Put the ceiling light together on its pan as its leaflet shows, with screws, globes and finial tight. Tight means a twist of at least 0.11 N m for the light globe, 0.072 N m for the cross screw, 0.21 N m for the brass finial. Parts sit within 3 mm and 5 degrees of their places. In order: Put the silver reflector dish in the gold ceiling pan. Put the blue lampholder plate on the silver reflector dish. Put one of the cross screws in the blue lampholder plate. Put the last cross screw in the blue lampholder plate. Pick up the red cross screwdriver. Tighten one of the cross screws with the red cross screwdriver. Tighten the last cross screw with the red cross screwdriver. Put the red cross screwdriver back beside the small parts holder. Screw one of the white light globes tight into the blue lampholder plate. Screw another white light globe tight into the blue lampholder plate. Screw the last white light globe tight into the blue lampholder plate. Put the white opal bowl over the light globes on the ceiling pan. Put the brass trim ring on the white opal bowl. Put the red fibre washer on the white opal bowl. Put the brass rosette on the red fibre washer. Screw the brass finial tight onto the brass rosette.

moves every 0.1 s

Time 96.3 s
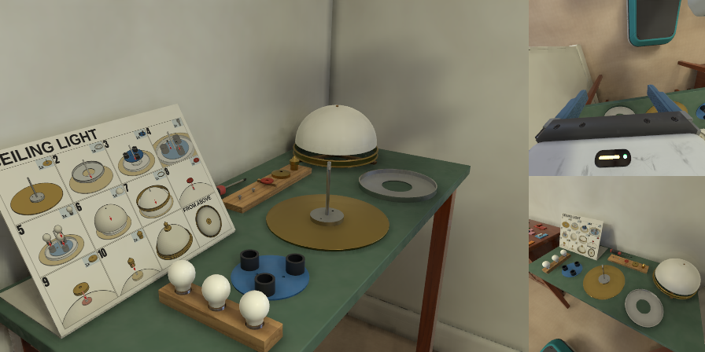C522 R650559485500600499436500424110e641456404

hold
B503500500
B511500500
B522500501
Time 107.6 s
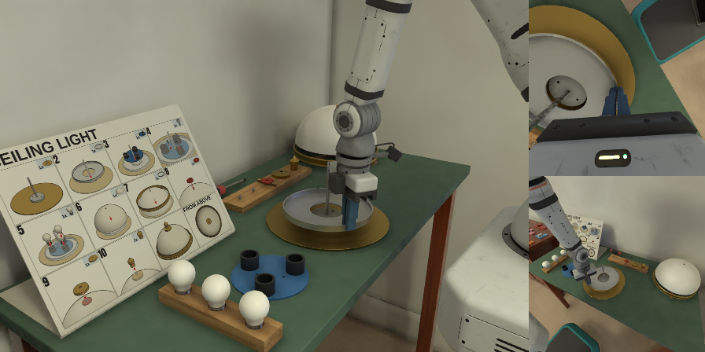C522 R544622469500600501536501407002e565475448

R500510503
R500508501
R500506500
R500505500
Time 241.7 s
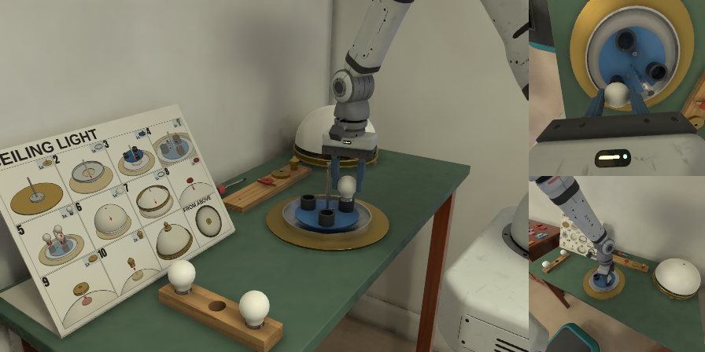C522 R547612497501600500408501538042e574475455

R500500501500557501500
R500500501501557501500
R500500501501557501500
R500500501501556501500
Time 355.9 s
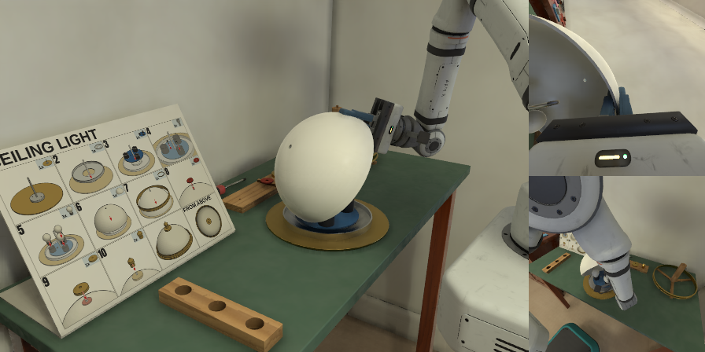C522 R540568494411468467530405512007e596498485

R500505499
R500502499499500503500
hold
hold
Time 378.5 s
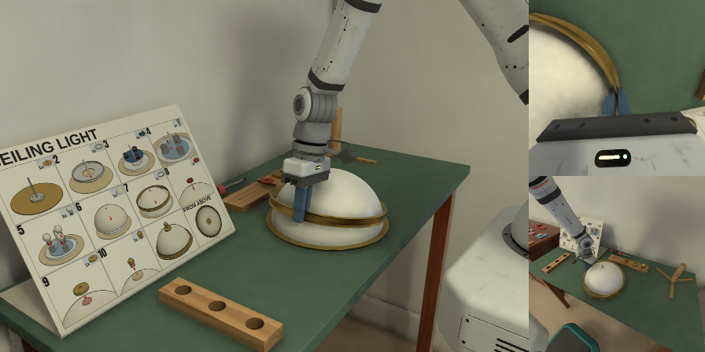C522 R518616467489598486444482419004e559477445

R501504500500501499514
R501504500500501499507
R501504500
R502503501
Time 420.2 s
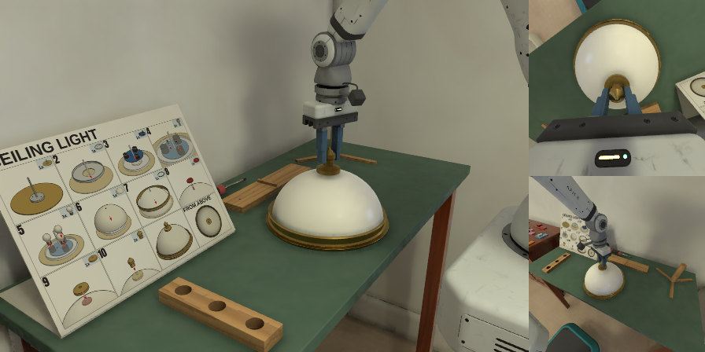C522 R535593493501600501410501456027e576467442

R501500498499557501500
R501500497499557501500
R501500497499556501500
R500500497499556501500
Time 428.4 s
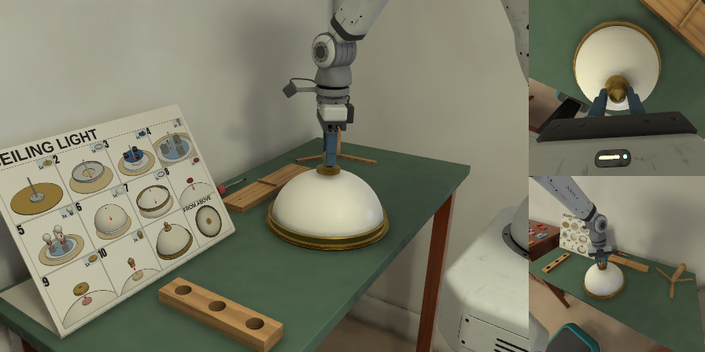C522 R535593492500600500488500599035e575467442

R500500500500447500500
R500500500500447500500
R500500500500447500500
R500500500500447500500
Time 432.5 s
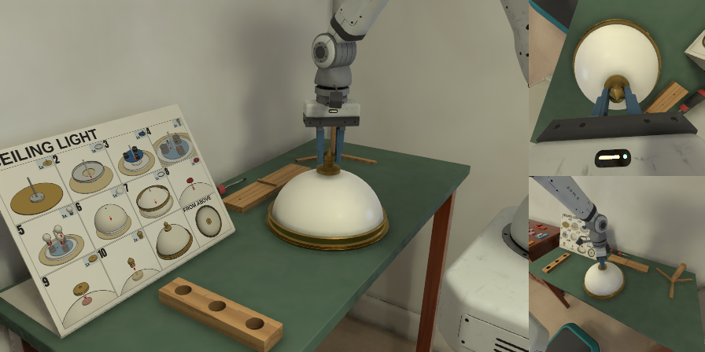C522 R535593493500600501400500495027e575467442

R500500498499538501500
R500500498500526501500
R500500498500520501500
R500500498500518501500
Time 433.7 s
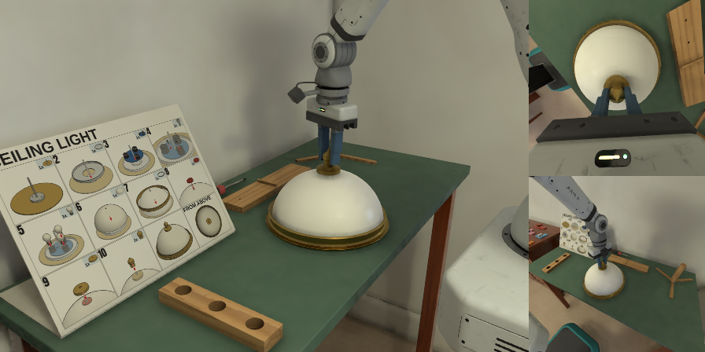C522 R535593493501600500444500583027e575467443

R500500498500519501500
R500500498500518500500
R500500499500514500500
R500500500500498500500
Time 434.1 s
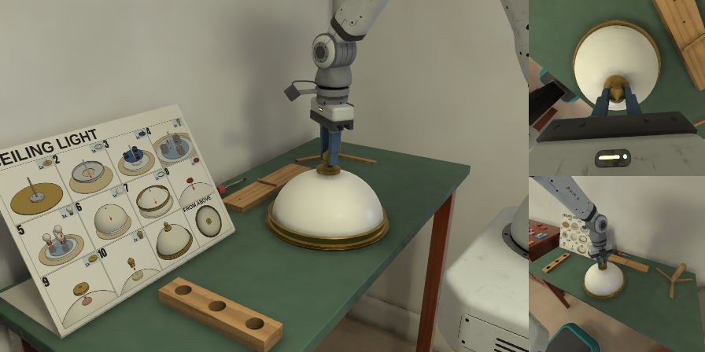C522 R535593493501600500468500595027e575467443

hold
hold
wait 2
R500500500500499500517
hold
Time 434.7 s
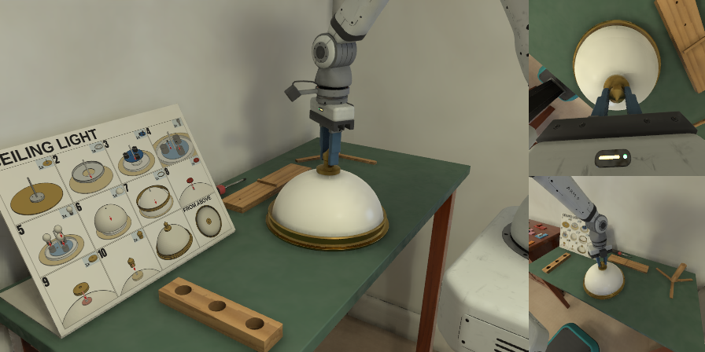C522 R535593493500600500463500593027e575467443

hold
hold
hold
hold
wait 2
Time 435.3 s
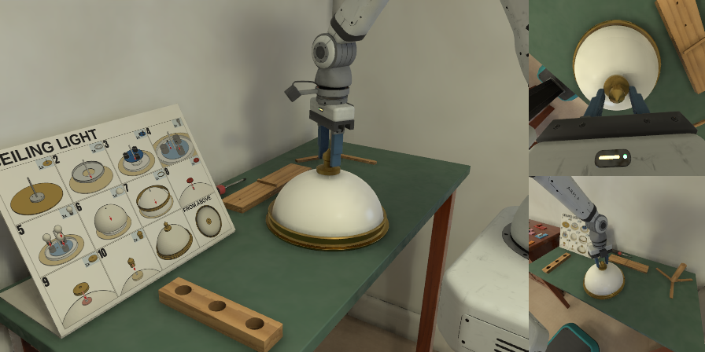C522 R535593493500600500463500593044e575467443

R500483499
R501468499500500500505
R504462496
R507465492500500500514
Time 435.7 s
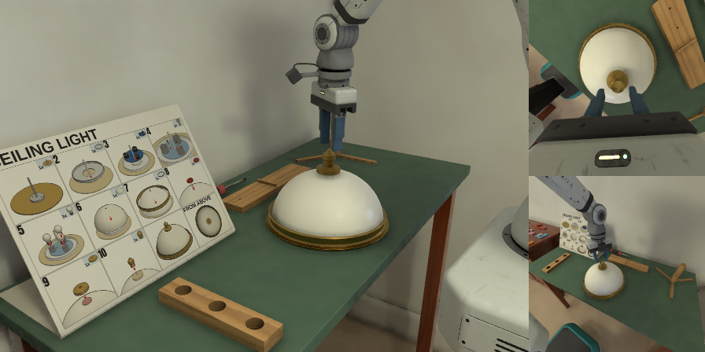C522 R536585492500600501463500593044e580463437

R512469485
R518471477500500500517
R522472473
R522474473
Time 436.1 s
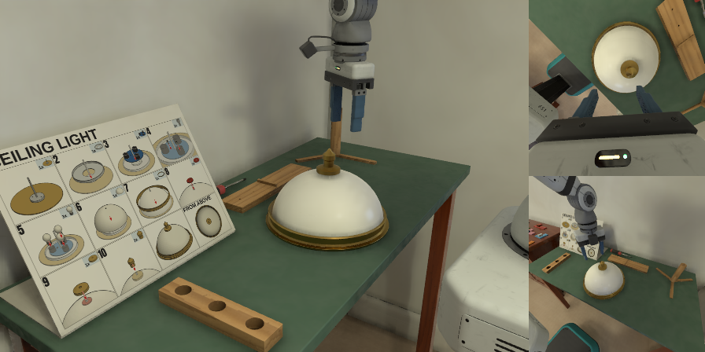C522 R543570483500600501463499593070e590457424

R514485483
R505495494
hold
hold
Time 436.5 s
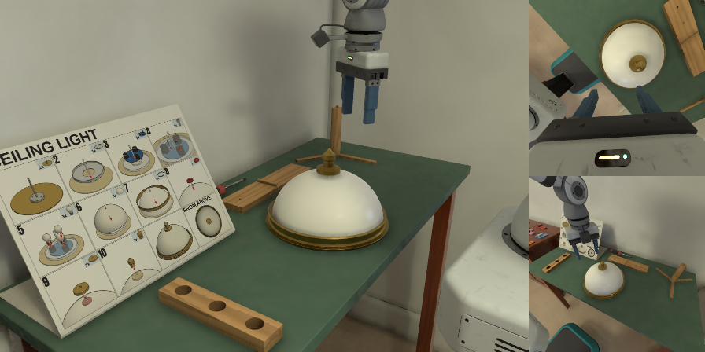C522 R546566479500600501463499593070e595455419

hold
hold
hold
hold
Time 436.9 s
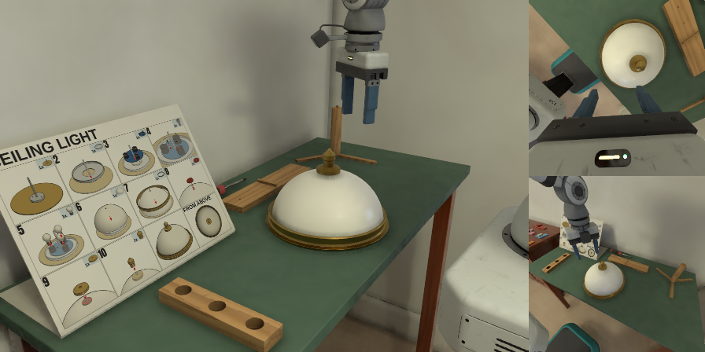C522 R547566479500600501463500593070e595455419

hold
hold
hold
hold
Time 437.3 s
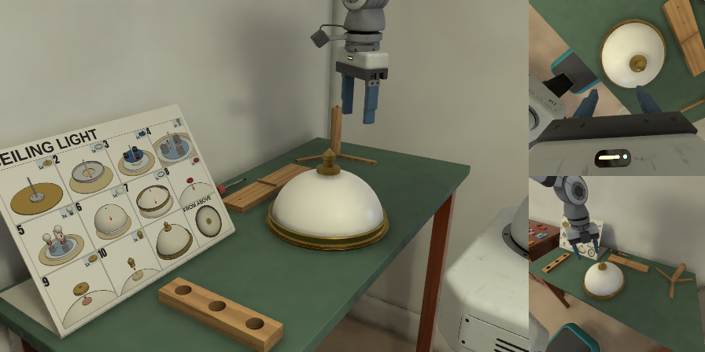C522 R547566479500600501463500593070e595455419

hold
hold
hold
hold
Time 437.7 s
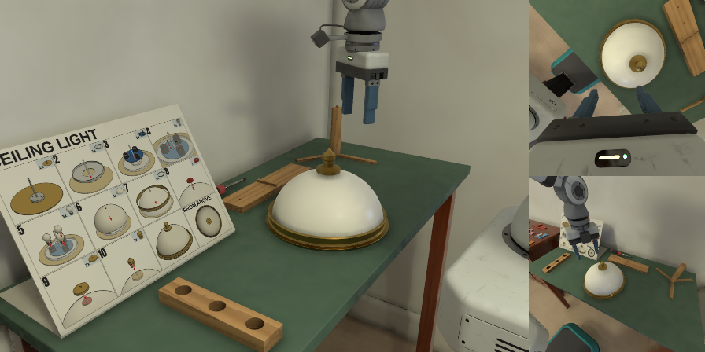C522 R547566479500600501463500593070e595455419

done
